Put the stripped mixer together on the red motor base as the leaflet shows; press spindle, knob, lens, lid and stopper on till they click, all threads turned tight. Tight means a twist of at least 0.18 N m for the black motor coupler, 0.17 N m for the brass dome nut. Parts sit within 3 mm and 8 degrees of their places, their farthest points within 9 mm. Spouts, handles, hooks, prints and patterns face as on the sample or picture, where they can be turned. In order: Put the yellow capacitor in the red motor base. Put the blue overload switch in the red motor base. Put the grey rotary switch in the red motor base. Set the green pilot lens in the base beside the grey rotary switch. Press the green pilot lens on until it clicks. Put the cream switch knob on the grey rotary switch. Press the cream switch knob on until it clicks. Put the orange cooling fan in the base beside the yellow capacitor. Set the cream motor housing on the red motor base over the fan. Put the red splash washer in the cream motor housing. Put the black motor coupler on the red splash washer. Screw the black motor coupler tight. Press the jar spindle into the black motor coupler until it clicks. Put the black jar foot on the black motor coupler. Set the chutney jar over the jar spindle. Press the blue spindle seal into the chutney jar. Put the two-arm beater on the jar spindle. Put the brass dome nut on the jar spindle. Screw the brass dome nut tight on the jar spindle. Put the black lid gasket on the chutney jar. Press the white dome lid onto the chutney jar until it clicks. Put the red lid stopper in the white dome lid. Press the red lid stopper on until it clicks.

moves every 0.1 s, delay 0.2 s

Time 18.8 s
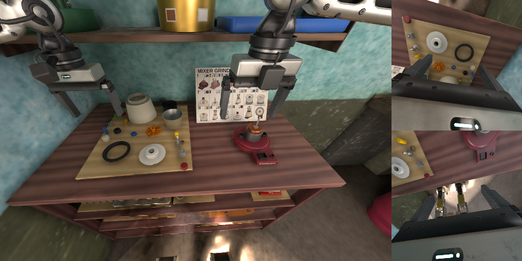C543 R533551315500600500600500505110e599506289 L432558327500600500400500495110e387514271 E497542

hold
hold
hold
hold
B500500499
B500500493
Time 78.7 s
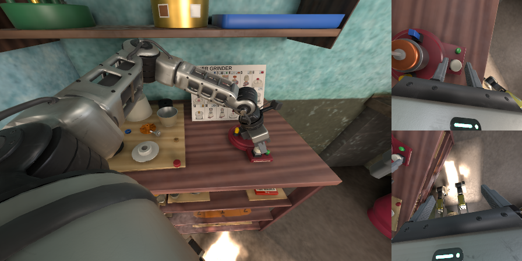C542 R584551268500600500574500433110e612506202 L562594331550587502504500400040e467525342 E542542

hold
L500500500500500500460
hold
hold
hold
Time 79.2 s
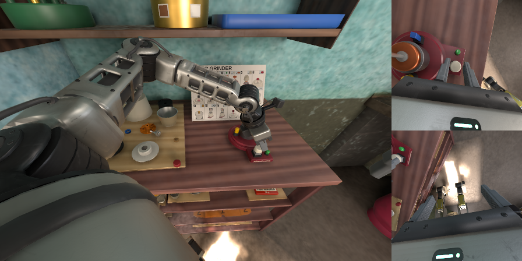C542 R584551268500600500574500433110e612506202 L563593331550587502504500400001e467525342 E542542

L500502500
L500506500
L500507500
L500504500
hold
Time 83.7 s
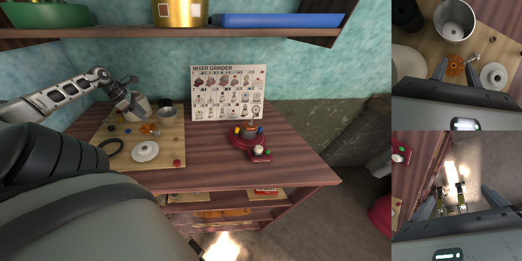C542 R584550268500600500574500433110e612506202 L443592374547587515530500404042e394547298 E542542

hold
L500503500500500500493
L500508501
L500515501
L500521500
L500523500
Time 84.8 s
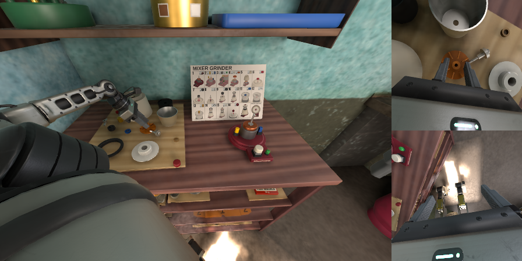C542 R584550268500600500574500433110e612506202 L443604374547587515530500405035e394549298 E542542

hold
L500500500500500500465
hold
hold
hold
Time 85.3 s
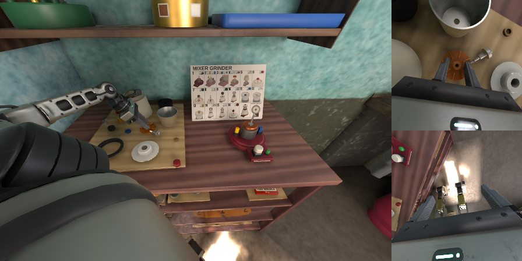C542 R584550268500600500574500433110e612506202 L443605375548586515530500405021e394549298 E542542

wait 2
L499500500
L498500501
L496499503
L494498504
L493494504
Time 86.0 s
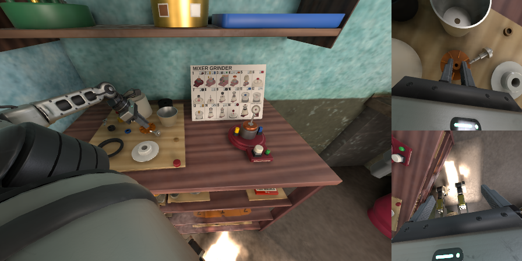C542 R584550268500600500574500433110e612506202 L442605375548586515530500405019e394549298 E542542

L494487503
L498475502
L504465500
L517462498500501500500e502498505
L530466496499502500500
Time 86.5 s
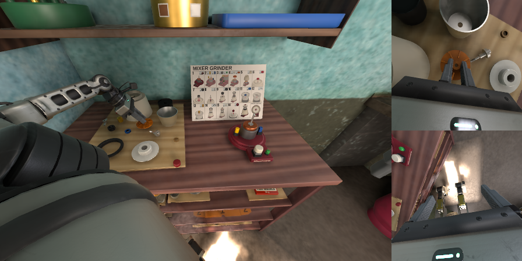C542 R584550268500600500574500433110e612506202 L441593376548586516530501405019e394547298 E542542

L542476494500502500500
L550487492500502500500
L555492492500502500500
L556493491499503500500
L556493491500503499500
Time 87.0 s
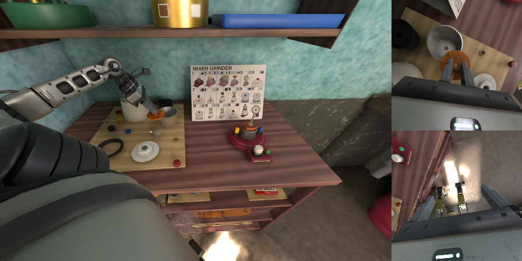C542 R584551268500600500574500433110e612506202 L463583373548587514527500404019e397543306 E542542

L556492492500502499500
L556491492500502500500
L556490492500502500500
L555489491500503499500
L554488492
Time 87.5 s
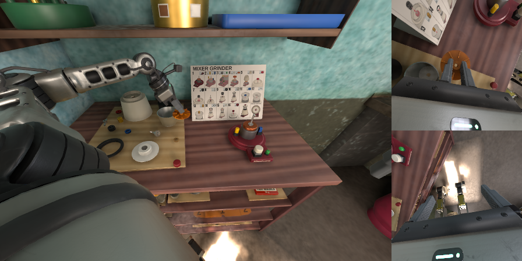C542 R584551268500600500574500433110e612506202 L496578368548587511522500402019e408535320 E542542

L553488492500502500500e534479525
L553488492500502500500
L553486493501502500500
L553488492500502500500
L553487492500503499500
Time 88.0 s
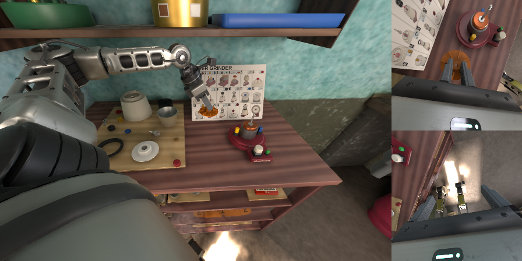C542 R584550268500600500574500433110e612506202 L524572364549587509518500402019e427525334 E542542

L553488492500503499500
L554490492500502500500
L553493492500502500500
L546499493e543491503
L536504495500501499500
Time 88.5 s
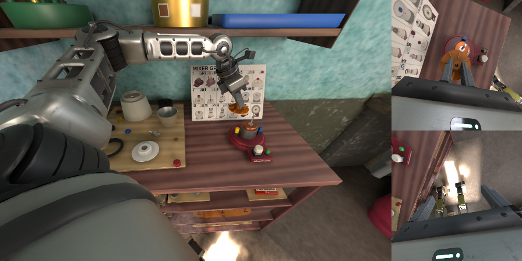C542 R584550268500600500574500433110e612506202 L553567359549587506514499401019e453518340 E542542

L521506497500501499500
L509506499
hold
hold
hold
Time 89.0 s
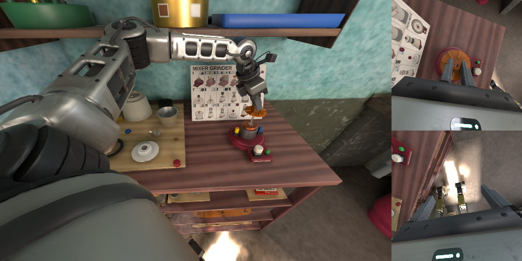C542 R584550268500600500574500433110e612506202 L561569358550586506513499401019e463517340 E542542

hold
L500502500
L500504500
L500507500501500500500
L500508501
L499509500
L499509500
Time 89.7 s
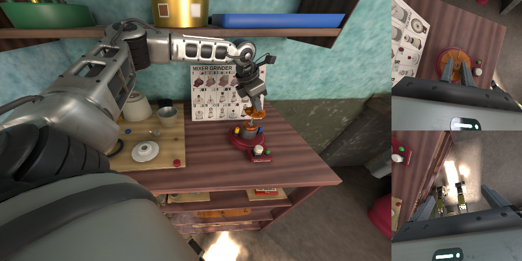C542 R584550268500600500574500433110e612506202 L561571358550586507513500401019e463518341 E542542

L499509500500500501500
L500509500
hold
hold
L499511500
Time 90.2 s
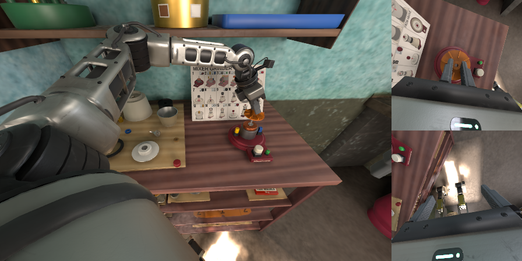C542 R584550268500600500574500433110e612506202 L561573358550586507513501401019e463519341 E542542

L499514500
L499520500
L499525500
L499527500
L499527500
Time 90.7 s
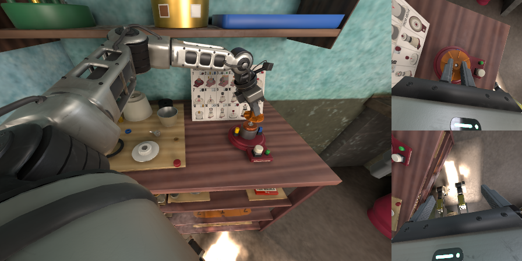C542 R584550268500600500574500433110e613506203 L561577359551586507513501401019e463521341 E542542

L499526500
L499525500
L499522500
L499519500
L499513500
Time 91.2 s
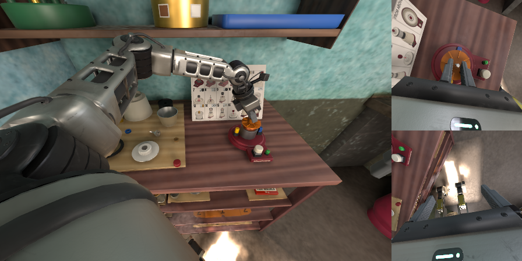C542 R584550268500600500574500433110e613506202 L561585359551586507513501401019e463524342 E542542

L499509500
L499506500
L499504500
L499503500
hold
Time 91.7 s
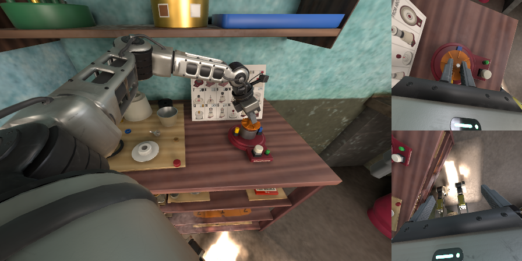C542 R584550268500600500574500433110e612506202 L561585358550586507513501401019e463524342 E542542

hold
L499503500500500501514
hold
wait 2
L501496500
L501491500
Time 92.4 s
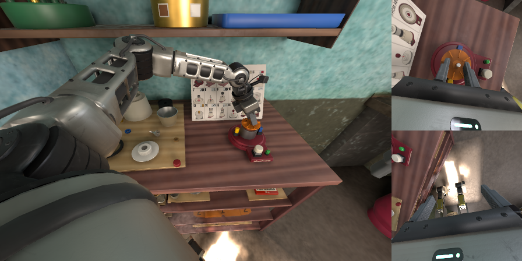C542 R584550268500600500574500433110e612506202 L560586358550587507513501401033e464524342 E542542

L499481500500500500495
L495470502500499500500e494487498
L486468506500496499500e485484497
L473477511500492499500
L460489516500489498500
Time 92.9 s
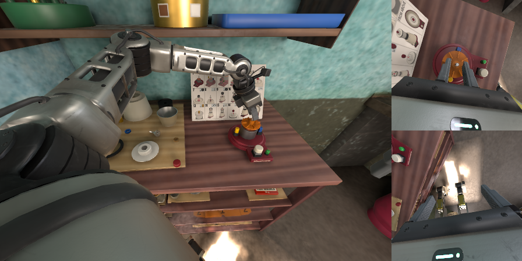C542 R584550268500600500574500433110e612506202 L559576359550586508514501401028e460519341 E542542

L451498519500486498500
L446503521501485498500
L446503521501484497500
L446503521501484497500
L445504521501485498500
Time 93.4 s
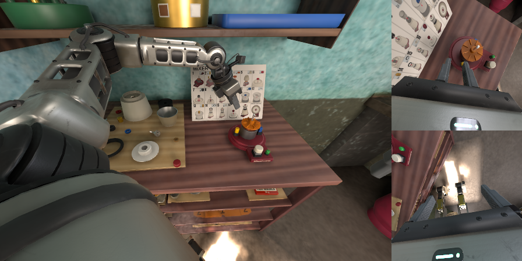C542 R584550268500600500574500433110e612506202 L536572368550584520537501407028e436522337 E542542

L445504521502485498500
L446503521502484498500
L446503522502484498500
L445503522502485499500
L444504521502485499500
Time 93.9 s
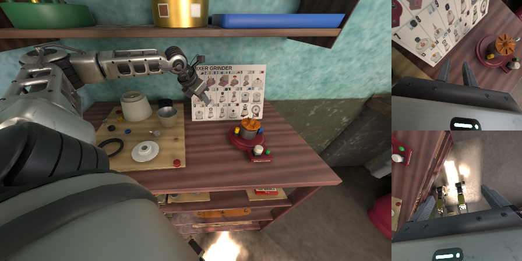C542 R584550268500600500574500433110e612506202 L506574380546581537562501422028e415531326 E542542

L444503521502484498500
L444503521502484498500e481518476
L445503521502484499500
L445503521503485499500
L444503521503485499500
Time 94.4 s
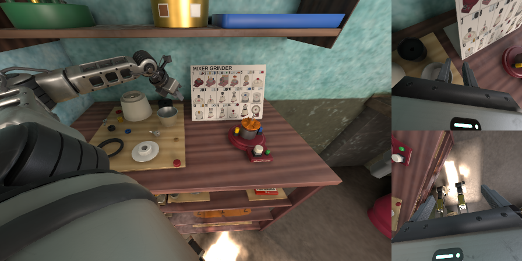C542 R584550268500600500574500433110e612506202 L477575391536578551582500442028e403540314 E542542

L443502521503484499500e491513484
L444500521503484499500
L446497520503485499500
L448494519503486500500
L457493515502488500500
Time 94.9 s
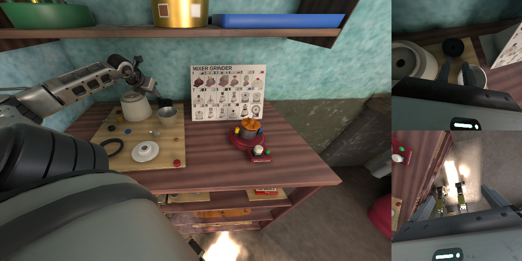C542 R584550268500600500574500433110e612506202 L444576403520574564595501470028e398545306 E542542

L470496510501491500500
L483498506501495500500
hold
hold
hold
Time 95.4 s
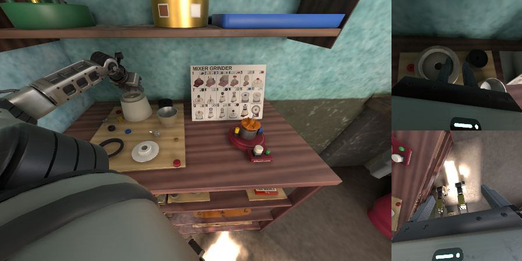C542 R584551268500600500574500433110e612506202 L430574408511573568599501483028e397545305 E542542

L500503500e501505500
L500507500e500506498
L500513500501499499500e499503497
L501517499
L500515499
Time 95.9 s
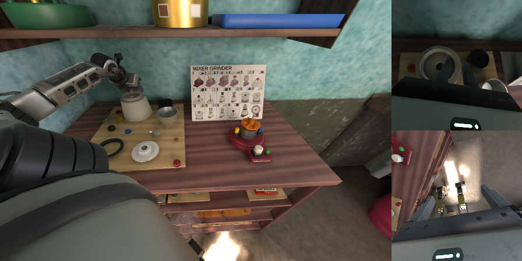C542 R584550268500600500574500433110e612506202 L430577408511572569599501484028e397547304 E542542

L500510500
L500505500
hold
hold
L500500500500500500472
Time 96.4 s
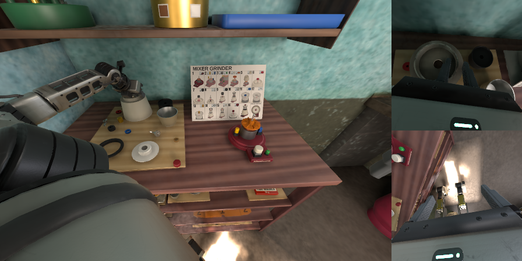C542 R584551268500600500574500433110e612506202 L430582408511572569599500484028e397547304 E542542

hold
hold
hold
hold
hold
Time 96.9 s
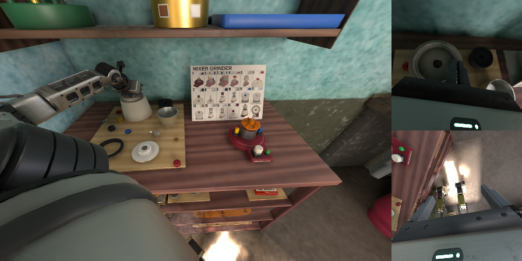C542 R584551268500600500574500433110e612506202 L430582408511572569599500484004e397547304 E542542

L500497500
L500492499
L501485497500501500500
L503481491500502500500
L507479478500503501500
L510479466501505501500e493513480
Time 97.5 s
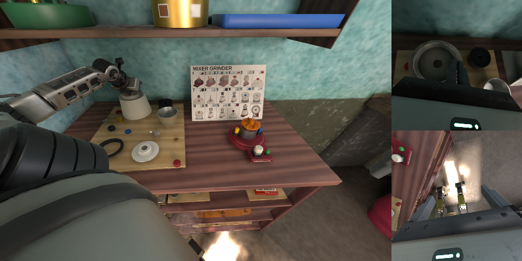C542 R584551268500600500574500433110e612506202 L430577406512572568599500483004e396547303 E542542

L513480457501507500500e492516474
L515482453500508500500e492515472
L517482451500509500500e494511474
L518481451500510500500e496511476
L521480452500510500500e497509480
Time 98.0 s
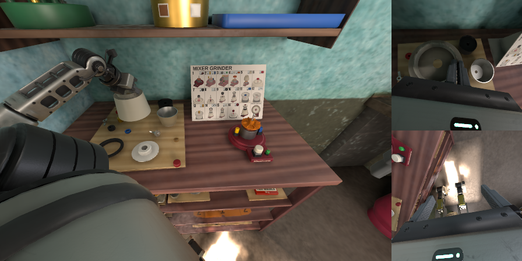C542 R584550268500600500574500433110e612506202 L437566384520572567596500471004e392554290 E542542

L525480454500511500500e499507486
L532479461500513500500e500502497
L538478470500515500500e501497509
L544479483500516500500e503489524
L549480496500517500500e506483536
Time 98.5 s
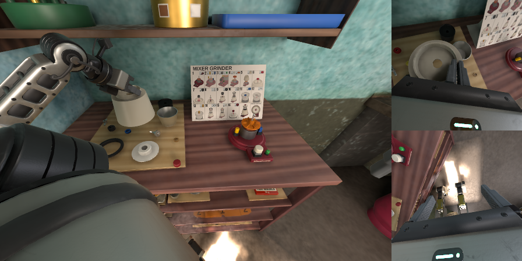C542 R584550268500600500574500433110e612506202 L454555361535572560586500449004e392556285 E542542

L551483506500516500500
L552486512500515500500
L552488512500515500500
L552489509500515500500
L553489502501514499500
